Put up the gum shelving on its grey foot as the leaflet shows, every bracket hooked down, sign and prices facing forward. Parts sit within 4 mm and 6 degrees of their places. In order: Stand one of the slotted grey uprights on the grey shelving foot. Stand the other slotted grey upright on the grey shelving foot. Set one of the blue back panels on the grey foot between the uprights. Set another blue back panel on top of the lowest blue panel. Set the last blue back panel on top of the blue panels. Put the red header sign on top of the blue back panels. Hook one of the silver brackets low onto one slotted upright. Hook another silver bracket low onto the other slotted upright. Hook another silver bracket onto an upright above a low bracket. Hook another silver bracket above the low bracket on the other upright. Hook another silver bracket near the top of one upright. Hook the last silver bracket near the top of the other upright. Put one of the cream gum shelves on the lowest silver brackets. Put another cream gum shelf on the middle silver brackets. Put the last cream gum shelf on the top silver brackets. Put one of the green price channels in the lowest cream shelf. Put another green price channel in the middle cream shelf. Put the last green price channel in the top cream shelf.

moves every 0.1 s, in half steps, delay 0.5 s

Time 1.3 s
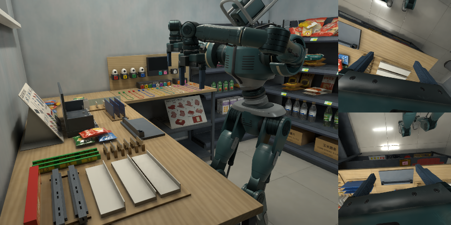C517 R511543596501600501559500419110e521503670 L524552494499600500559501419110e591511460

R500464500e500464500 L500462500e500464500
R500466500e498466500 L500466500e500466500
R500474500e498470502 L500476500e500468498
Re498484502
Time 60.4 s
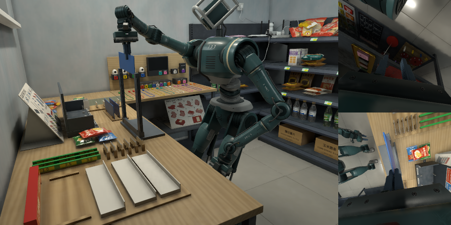C517 R451530553506599488411500455002e479501623 L551691528454588490562524426034e631591525

R500520504
R500514502
hold
hold
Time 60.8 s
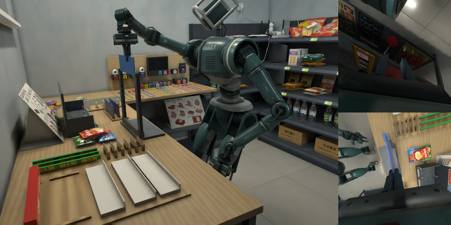C517 R451532554508599485411500455002e477502626 L551690528454588490562524426034e631591525

hold
R498530500
R498562500
R498582500
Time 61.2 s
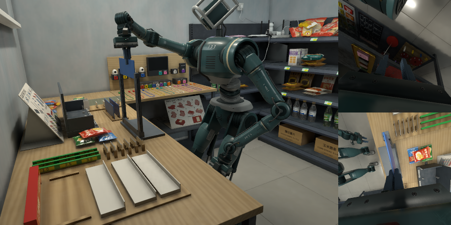C517 R451535555508598484411500455002e475504629 L551690528454588490562524426034e631591525

R500586500
R500586500
R500588500
R498586500
R500588500
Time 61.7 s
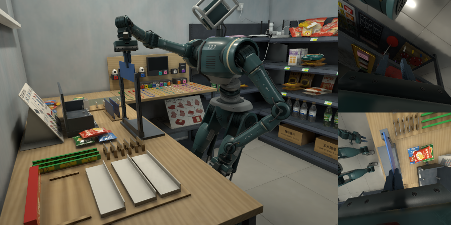C517 R451542555508598484411500455002e473507630 L551691528454588490562524426034e631591525

R500588500
R498588502
R498586502
R498584500
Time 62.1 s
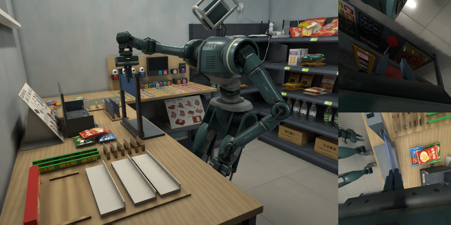C517 R451563555508598485411500455002e469519634 L551690528454588490562524426034e631591525

R500578500
R500568500
R498548500
R498530500
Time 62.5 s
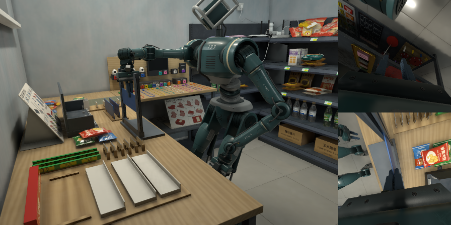C517 R451580555508598484411500455002e468526635 L551690528454588490562524426034e631591525

R498512500
hold
hold
R498502500500500500515
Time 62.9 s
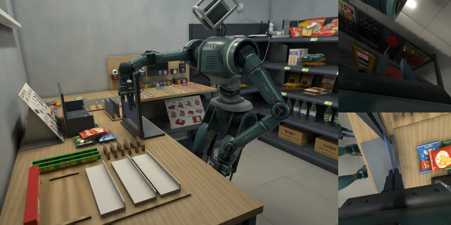C517 R451597555508598484411500455002e469535635 L551690528454588490562524426034e631591525

hold
hold
hold
hold
hold
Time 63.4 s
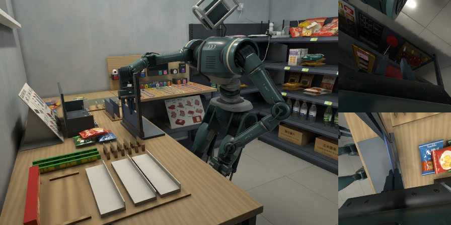C517 R451600555509598484411501455002e469537634 L551690528454588490562524426034e631591525

R500500500
hold
hold
R500464500
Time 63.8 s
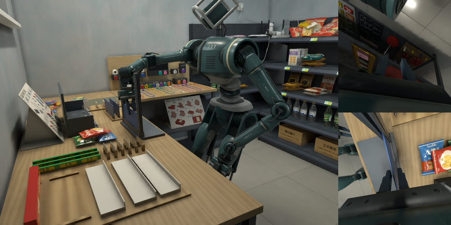C517 R451601555509598485411501455017e469537634 L551690528454588490562524426034e631591525

R496428500500502502507
R470418503500502506500
R440434510500502508500
R412454516498504510500
R393468521498506514500
R387478531498506516500
R389482539496506516500
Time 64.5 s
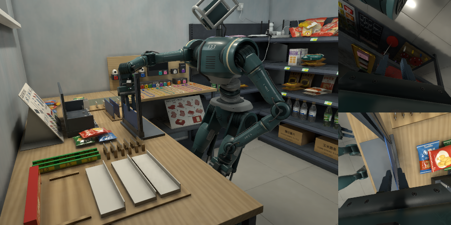C517 R450591555507598484410499455022e468531635 L551690528454588490562524426034e631591525

R396488555496504514500
R406496571496504510500
R426506586496502504500
R445516599498498498500
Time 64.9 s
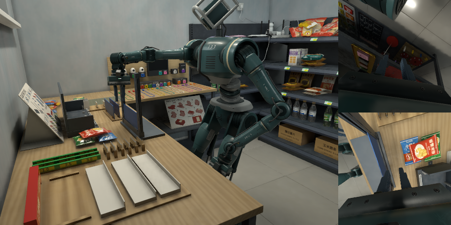C517 R430581559498599483409491458024e469527633 L551690528454588490562524426034e631591525

R465524607500496494500
R481528610502496492500
R495532610502496490500
R503534612504496488500
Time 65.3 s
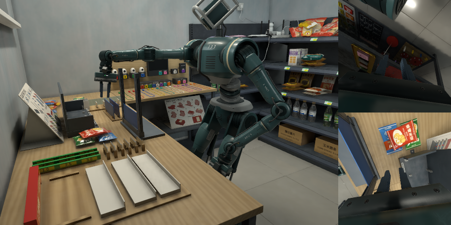C517 R409580572489597480409482462024e468528637 L551690528454588490562524426034e631591525

R511536612504496488500
R517536613504496488500
R521534613504496490500e512506584
R523532605504496492500
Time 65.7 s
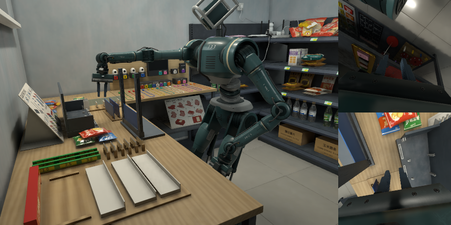C517 R402584592493598480410486460024e466530649 L551690528454588490562524426034e631591525

R520528587502498494500
R516522564502500494500
R507510534
hold
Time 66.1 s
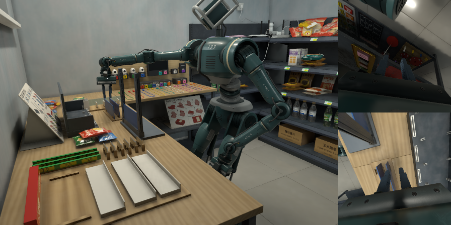C517 R405592620503598483410495456024e467533671 L551690528454588490562524426034e631591525

R500500500
hold
R500504500
R500524498
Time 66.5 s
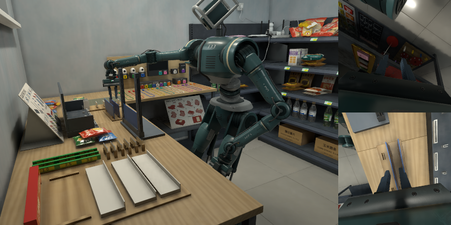C517 R409597636507598484411499455024e470535681 L551690528454588490562524425034e631591525

R500544498
R500554498
R502550498
R502530500
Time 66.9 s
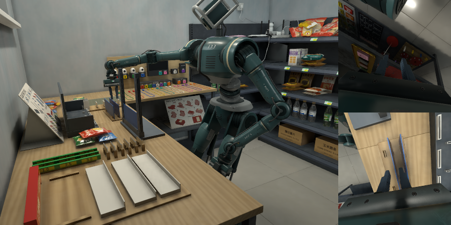C517 R409598637508599485411500455024e470535682 L551690528454588490562524426034e631591525

hold
hold
R500500500500500500476
hold
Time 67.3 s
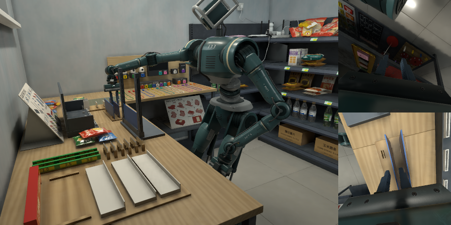C517 R410608637508599485411500455024e470539680 L551690528454588490562524426034e631591525

hold
hold
hold
hold
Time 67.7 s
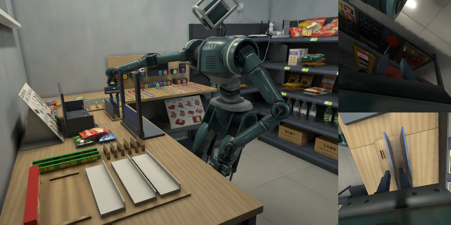C517 R410609637508599485411500455024e470540680 L551690528454588490562524426034e631591525

hold
hold
R500482500
R500464500
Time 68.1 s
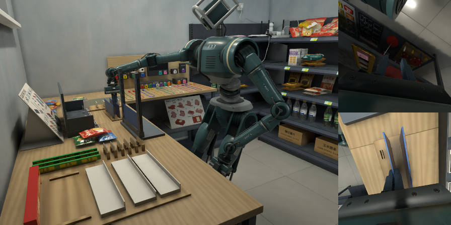C517 R410609637508599485411500455002e470540680 L551690528454588490562524426034e631591525

R500444500
R504432498
R518418488500496496500
R539410479502492492500
R559410466502490490500
R571414456502488488500
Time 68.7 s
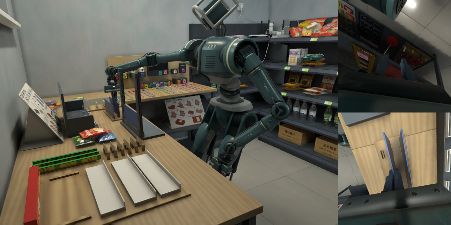C517 R410604637508599485411500455002e470537681 L551690528454588490562524426034e631591525

R577418450502488488500e498464496
R576420444502490490500
R570420438502494492500
R564420432500498492500
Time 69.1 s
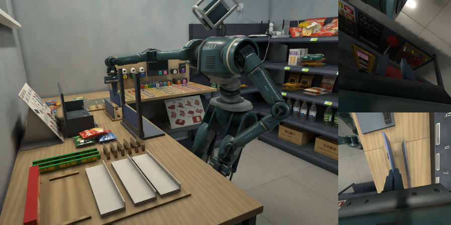C517 R415587634512598486412503452002e471530684 L551690528454588490562524426034e631591525

R560420426500502494500
R558422422500504496500
R554424419500504500500
R546424415500506502500
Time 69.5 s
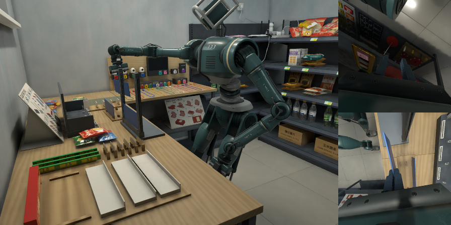C517 R429571624519597488416510446002e471524684 L551691528454588490562524426034e631591525

R540428411502510504500
R537430407502512506500e506448424
R533432405502512508500
R529434405502512510500
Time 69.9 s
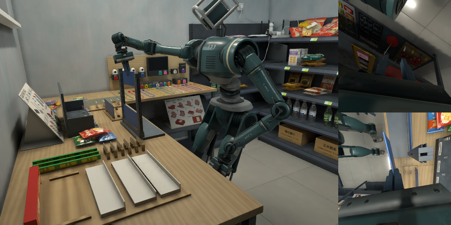C517 R444552606523597488416514447002e468516673 L551690528454588490562524426034e631591525

R521440401502508514500
R513448396504504516500
R505466404502498512500
R496484422498492510500
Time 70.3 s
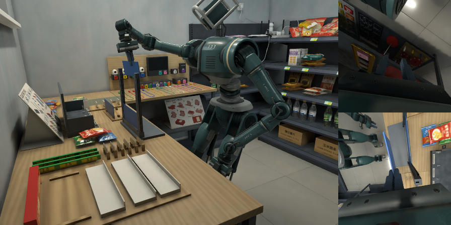C517 R451538589519597488413512452002e468508661 L551691528454588490562524426034e631591525

R493496458
R496500488
R498500500
hold
